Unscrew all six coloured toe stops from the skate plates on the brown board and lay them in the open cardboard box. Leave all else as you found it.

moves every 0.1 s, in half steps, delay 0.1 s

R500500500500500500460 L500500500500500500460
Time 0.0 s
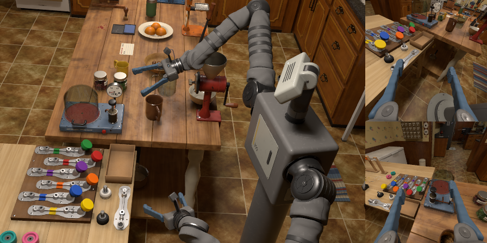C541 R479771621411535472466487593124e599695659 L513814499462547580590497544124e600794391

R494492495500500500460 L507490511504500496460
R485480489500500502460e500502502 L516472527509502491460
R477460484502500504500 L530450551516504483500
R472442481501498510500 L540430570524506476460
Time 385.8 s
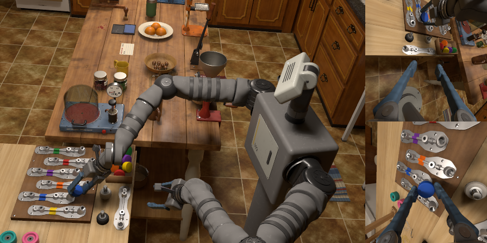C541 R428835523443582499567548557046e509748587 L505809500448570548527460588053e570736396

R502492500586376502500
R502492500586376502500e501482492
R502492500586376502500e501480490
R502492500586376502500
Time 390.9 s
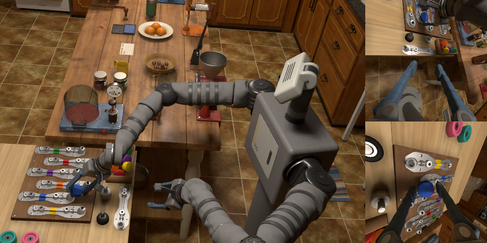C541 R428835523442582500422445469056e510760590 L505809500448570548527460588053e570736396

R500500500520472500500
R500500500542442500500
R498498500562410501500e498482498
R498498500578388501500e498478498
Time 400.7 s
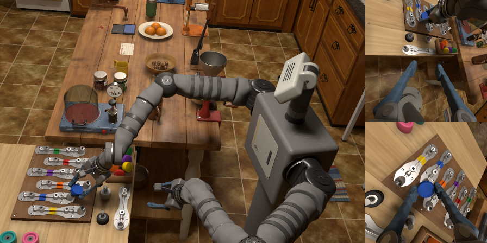C541 R429835523443582500426449544046e510744584 L505809500448570548527460588053e570736396

hold
hold
R502492498
hold
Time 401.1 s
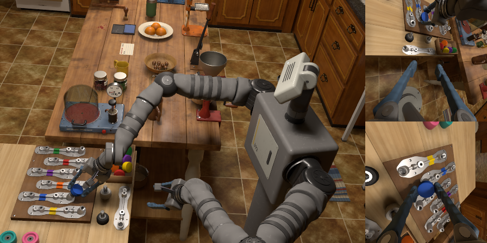C541 R429835523443582500418443512046e510743583 L505809500448570548527460588053e570736396

hold
R502492498498502502510
R502492498492510501500
R502492498468546501500
R502494498442584501500
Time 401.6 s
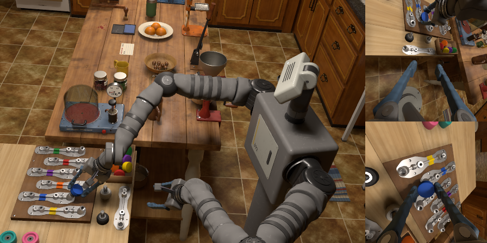C541 R429835523443582500419444516046e510743584 L505809500448570548527460588053e570736396

R502498500422610499500e499504506
R500508504416620499500
R500504502414624498500
R500504502412626498500
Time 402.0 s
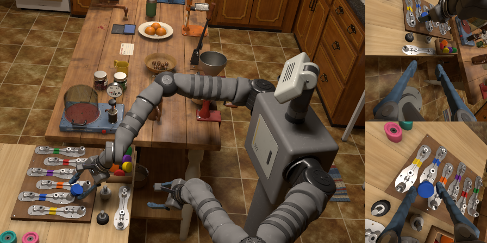C541 R429834523443582500450465579056e510743584 L505809500448570548527460588053e570736396

R500504502412626498500e499512508
R500504502412626498500e499510506
R500502498412626498500e500508504
R500502500412626498500
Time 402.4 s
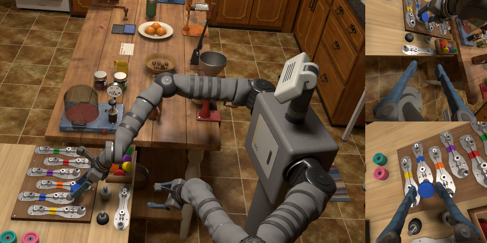C541 R429834523443582499519514597056e510745586 L505809500448570548527460588053e570736396

R498502500412626498500
R498502500412626498500
R498502500414626500500e499514506
R500500500414626500500e500512504
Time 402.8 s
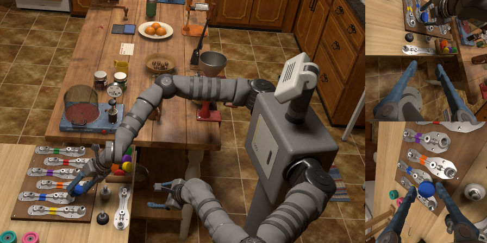C541 R429834523443582498574552542056e509748587 L505809500448570548527460588053e570736396

R500500500414626498500e499512506
R500500500412626498500e501514506
R500502500412626498500e501516506
R500500500412626500500e501516506
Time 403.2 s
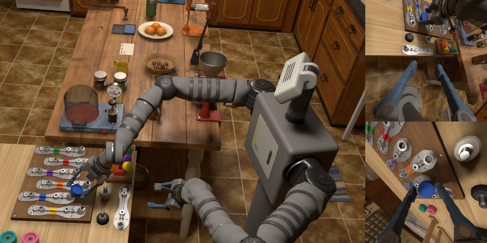C541 R429834523443582499573551455056e510750588 L505809500448570548527460588053e570736396

R500500500412624500500e501516506
R500500500412624500500e501518506
R500500500412626498500e501518506
R500500500412626498500e502520504
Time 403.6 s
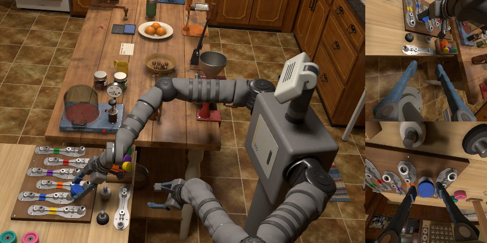C541 R429834523442581499518511402056e510753589 L505809500448570548527460588053e570736396

R500500502412626498500e502520504
R500500500412626500500e502520504
R500500500412626500500e502520504
R500502500418618499500e502520504
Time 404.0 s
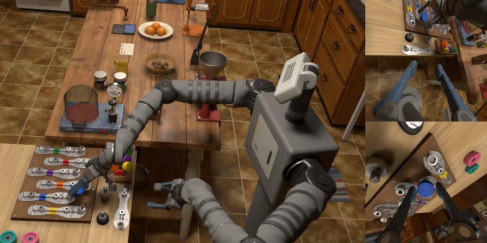C541 R429834523442582500448463423056e510756590 L505809500448570548527460588053e570736396

R500500500442584499500
R500500500468546499500
hold
hold
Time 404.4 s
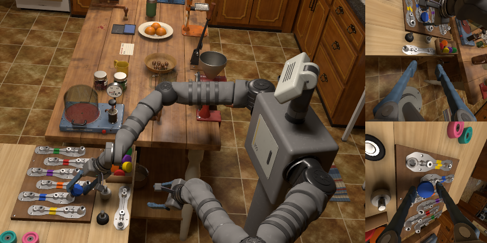C541 R429834523443582500422446469056e510759590 L505809500448570548527460588053e570736396

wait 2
R500500500502498500481
R500500500504494500500
R500500500510486501500
R500500500520472502500
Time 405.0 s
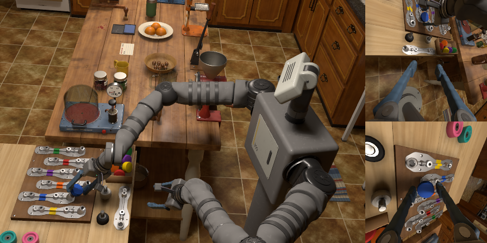C541 R429834523443582500422446468056e510759590 L505809500448570548527460588053e570736396

R498498500540440502500
R498498500562410501500e498482498
R498498500578388503500e498478498
R498498500584380503500e498476496
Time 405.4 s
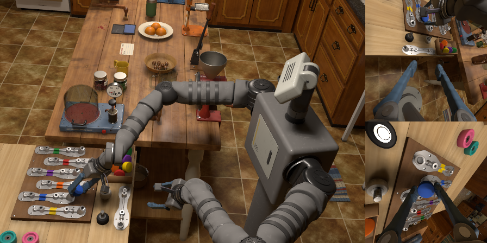C541 R429835523443582500436455438046e510758590 L505809500448570548527460588053e570736396

R498498500586376502500e498478498
R498498500586376502500e498480498
R498498500586376502500e498480498
R498498500584376501500e498480498
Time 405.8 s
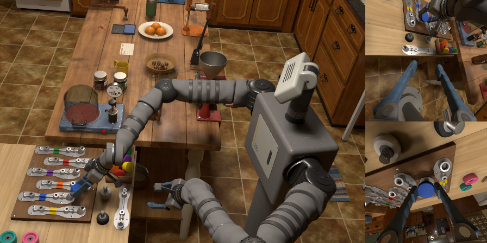C541 R429835523442582500497498400046e510754589 L505809500448570548527460588053e570736396

R498496500584376501500
R498496500584376501500
R500496500586376502500
R500496500586376500500e500480496
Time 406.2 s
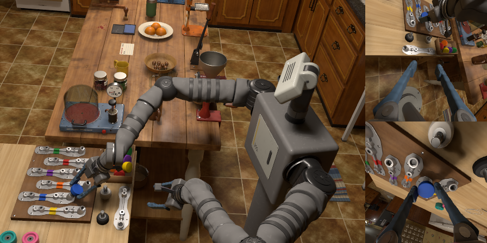C541 R429835523442582499561543434046e510751589 L505809500448570548527460588053e570736396

R500496500586376500500e499478494
R500494500586376500500e499480492
R500494500586376500500e501482494
R500494500586376500500e501484492
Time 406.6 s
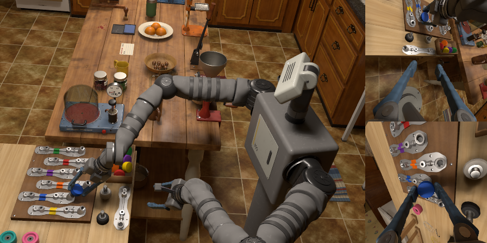C541 R429835523442582499581557516046e509748588 L505809500448570548527460588053e570736396

R502494500586376502500e501484492
R502494500586378502500e501484492
R502492500586378502500e501484492
R502492500586376502500e501486492
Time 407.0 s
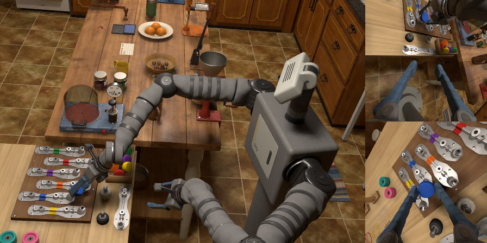C541 R429834523443582499541530586046e509746587 L505809500448570548527460588053e570736396

R502492500588376502500e501484492
R502492500588376502500e501484492
R502492500586376502500e501486494
R502492500586376502500e501486494
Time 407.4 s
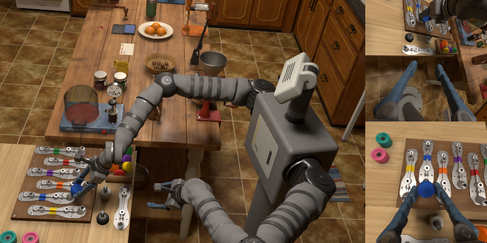C541 R429834523444583499472481594046e510744585 L505809500448570548527460588053e570736396

R502492500586376502500e500486496
R502492500582384503500e500486496
R502492500558416503500
hold
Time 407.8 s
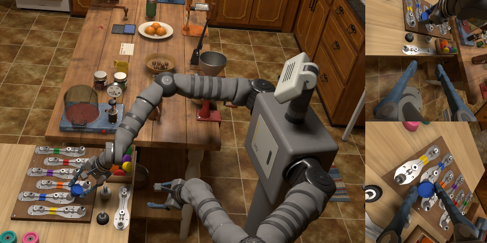C541 R429834523443582500423447534046e510743584 L505809500448570548527460588053e570736396

hold
hold
hold
hold
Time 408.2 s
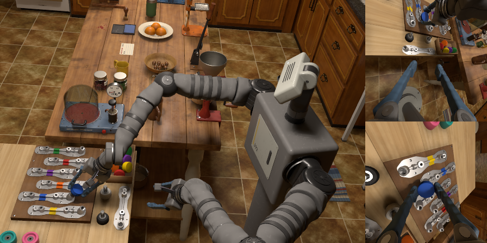C541 R429834523443582500418444511046e510743583 L505809500448570548527460588053e570736396

R502492500498502502510
R502492500492512501500
R502492500468546501500
R502492500442584501500
R504500500422610499500e499506506
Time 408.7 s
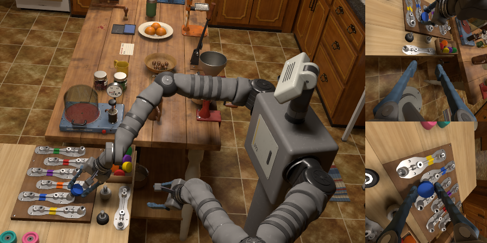C541 R429833523443582500420444521055e510742584 L505809500448570548527460588053e570736396

R500508500414622498500e500510504
R500506500412624498500e500510504
R500504500412626498500
R500504500412626498500
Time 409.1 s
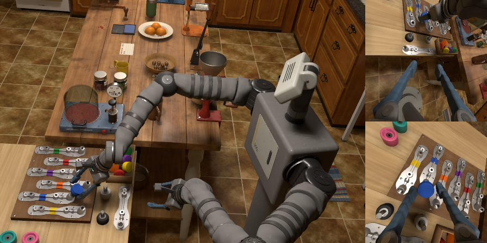C541 R429833523443582499457471586056e510744585 L505809500448570548527460588053e570736396

R500502500412626498500
R500502500414626498500e499510506
R498502500414626498500e500508504
R498502500414626500500e500510504
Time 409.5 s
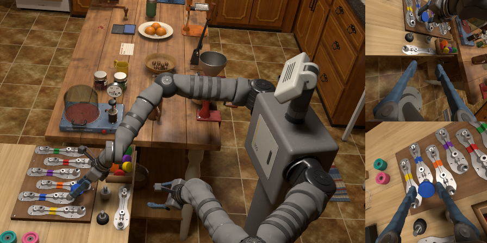C541 R429834523444583499528521594056e510746587 L505809500448570548527460588053e570736396

R498502500412626500500e499512508
R500502500412626500500e499514510
R500500500412624498500e501514508
R500500500412624498500e501514508
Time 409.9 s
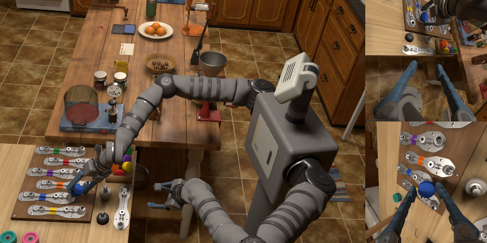C541 R429834523443582499578555531056e509748587 L505809500448570548527460588053e570736396

R500500502412626498500e501516508
R500502500412626498500e501518506
R500500500412626498500e502518504
R498500500412626500500e502516504
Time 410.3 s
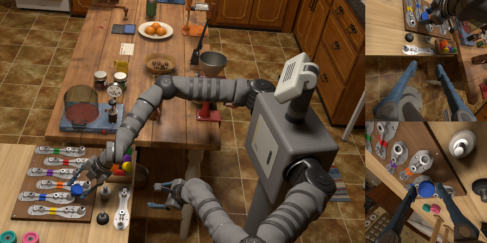C541 R429834523442582499569548445056e510750589 L505809500448570548527460588053e570736396

R500500500412626500500
R500500500412626498500
R500500500412624498500
R500500502412626498500e502518504
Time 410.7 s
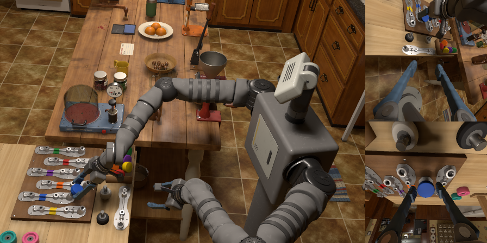C541 R429834523442581499508505400056e510754590 L505809500448570548527460588053e570736396

R500500502412626500500e502516502
R500500500414626500500e502516502
R500502500418618499500e502518502
R500500500440584499500
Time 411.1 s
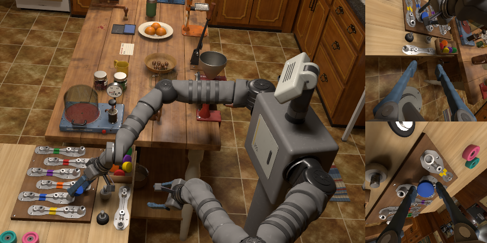C541 R429834523442582500441458431056e510757590 L505809500448570548527460588053e570736396

hold
R500500500488516501500
hold
hold
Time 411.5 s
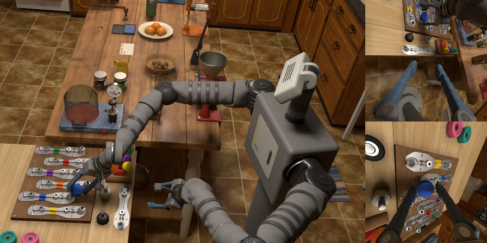C541 R429834523443582500422445469056e510758591 L505809500448570548527460588053e570736396

hold
R500500500502498500481
R500500500504494500500
R500500498510486501500
R500500498520472500500
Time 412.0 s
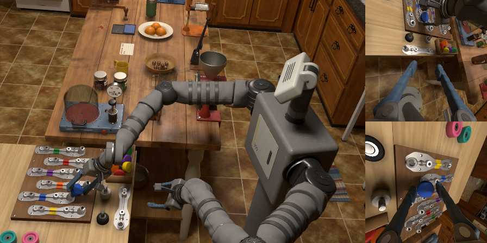C541 R429834523442582500423445468056e510758591 L505809500448570548527460588053e570736396

R498498498542442502500
R498498498562410501500
R498498498578388501500e498478496
R498498498584380501500e498476496
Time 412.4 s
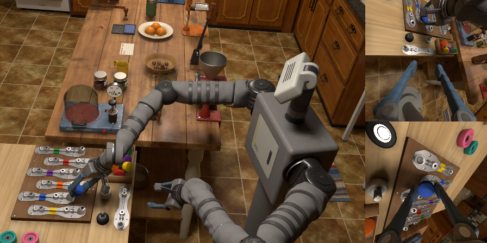C541 R429834523442582500436455438046e510758590 L505809500448570548527460588053e570736396

R500498498586376502500e498476496
R500498500586376502500e498478496
R500498500586376502500e498480496
R500498500586376502500e498480496
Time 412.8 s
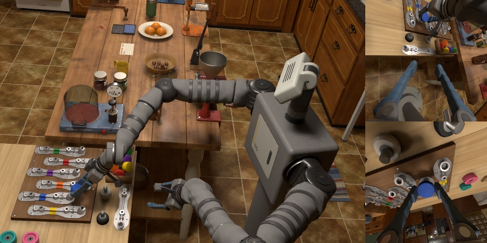C541 R429834523442582499498498400046e510754590 L505809500448570548527460588053e570736396

R500498500586376502500e498482496
R500496500586376502500e498482496
R500496500586376502500e500482496
R500496500586376502500e501482494
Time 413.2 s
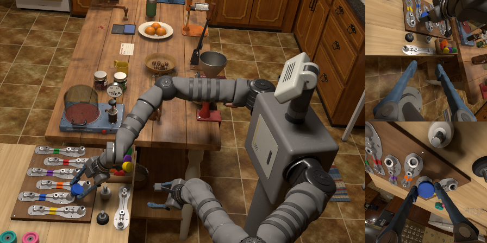C541 R429834523442582499562543434046e510751589 L505809500448570548527460588053e570736396

R500496500586376502500e501482494
R500494500586376502500e501482494
R500494500586378502500e501484494
R500494500586378502500e501484494
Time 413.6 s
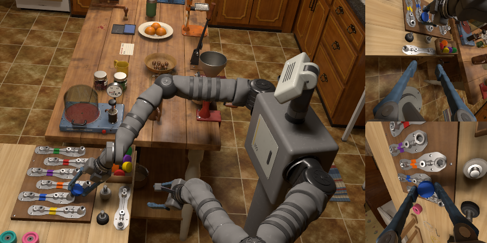C541 R429834523443582498581557516046e509748588 L505809500448570548527460588053e570736396

R500494500586378502500e501484494
R500492500586376502500e501484494
R502492500586376502500e501484494
R502492500586376502500e501484494
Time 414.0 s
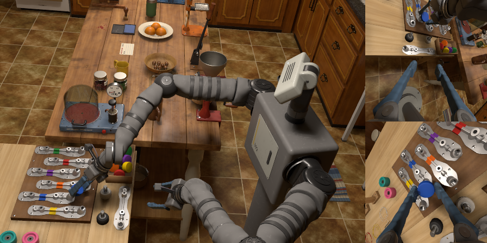C541 R429834523444583499542530586046e509746586 L505809500448570548527460588053e570736396

R502492500586376502500e501484494
R502490500586376502500e501484494
R502490500586376502500e500484496
R502490500586376502500e500486496
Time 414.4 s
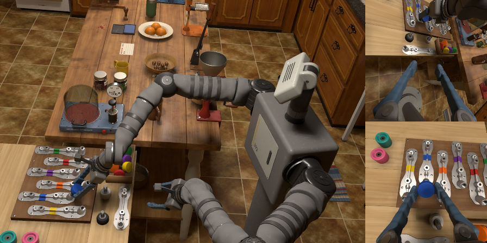C541 R429834523444583500472481594046e510744585 L505809500448570548527460588053e570736396

R502490498586376502500e500486496
R502490498580382501500e500486498
R502492498556416501500
R502492498530454501500
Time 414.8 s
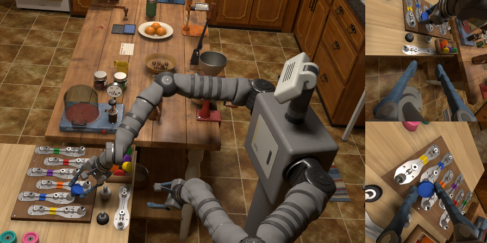C541 R429834523443582501423446535046e510743584 L505809500448570548527460588053e570736396

hold
hold
hold
hold
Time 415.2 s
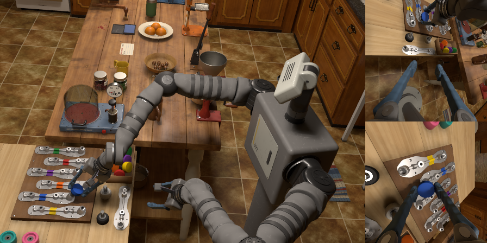C541 R429834523443582500418443511046e510742584 L505809500448570548527460588053e570736396

R502492498498502500510
R502492498492512499500
R502492498468546499500
R502492498440582501500
R502498500422610499500e499504508
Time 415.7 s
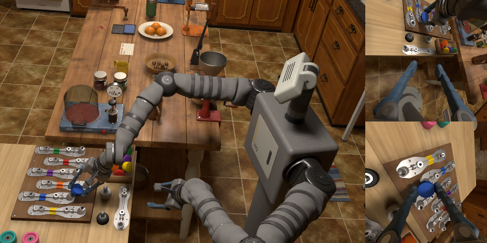C541 R429834523443582500420444521052e510742584 L505809500448570548527460588053e570736396

R502510504414622498500e499510506
R500506502412624498500e500510504
R500504502412626498500e499510506
R500504502412626498500
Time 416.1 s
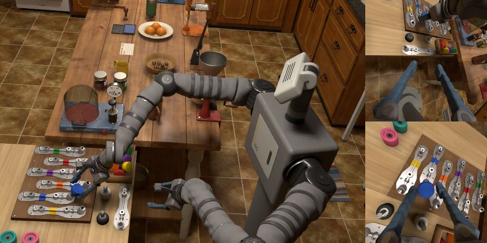C541 R429833523443582499457471586056e510743585 L505809500448570548527460588053e570736396

R500504500412626498500
R500502500412626498500
R500502500412624498500e499512506
R498502500412624498500e499510506
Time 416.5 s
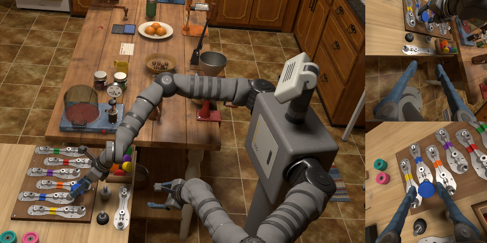C541 R429834523443582499528521594056e510746587 L505809500448570548527460588053e570736396

R500502500412626498500e500510504
R500502500412626498500e499514506
R500500500412626498500e499514506
R500500500414626498500e499516506
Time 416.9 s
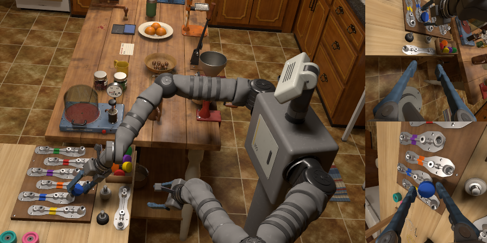C541 R429834523443582498578555531056e510747588 L505809500448570548527460588053e570736396

R500500500414626498500e499516506
R500500500412626498500e501516506
R500500500412626500500e501516506
R500500500412626500500e501516506
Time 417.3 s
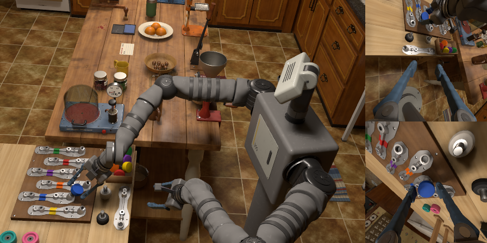C541 R429834523443582499569548445056e510750589 L505809500448570548527460588053e570736396

R500500500412624500500e501518506
R500500500412624498500e501520506
R500500500412626498500e502520504
R498500502412626498500e502520504
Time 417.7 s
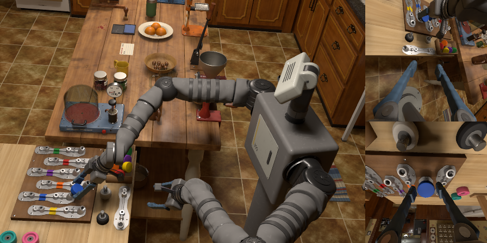C541 R429834523442581499508505400056e510753590 L505809500448570548527460588053e570736396

R500502500412626500500e502520504
R500500502412626500500e502520504
R500500500418618499500e502518504
R500500500440584499500
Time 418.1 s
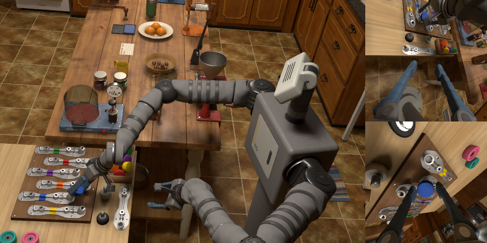C541 R429834523442582500441458431056e510756590 L505809500448570548527460588053e570736396

R500500500468546499500
hold
hold
hold
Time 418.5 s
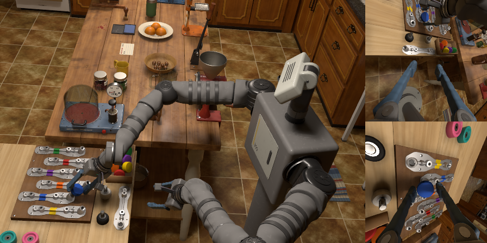C541 R429834523443582500422446469056e510758591 L505809500448570548527460588053e570736396

hold
R500500500502498500481
R500500500504494500500
R500500500510486501500
R500500500520472502500
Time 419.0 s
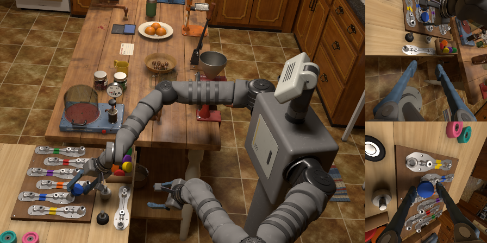C541 R429834523443582500422446468056e510758591 L505809500448570548527460588053e570736396

R500500500542440502500
R498498500562410501500
R498498500578388501500e498478496
R498498500584380501500e498476496
